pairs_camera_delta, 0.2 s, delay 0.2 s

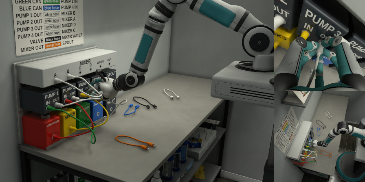R -214 13 1510, -82 26 51, 55 14 82, 9, tips 0 -14 142, 19 -5 144, 6 12 141, -7 9 141, -11 -4 141. Base. Camera 641, 3 -96 -29

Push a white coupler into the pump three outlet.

position x=-10 y=-4 z=+5 rotation rx=-0.1 ry=+0.2 rz=+0.0 grip=-9 thumb thumb_x=+0 thumb_y=+19 thumb_z=-13 index index_x=-30 index_y=+9 index_z=-23 middle middle_x=-14 middle_y=-22 middle_z=-19 ring ring_x=+14 ring_y=-20 ring_z=-19 little little_x=+22 little_y=+8 little_z=-18
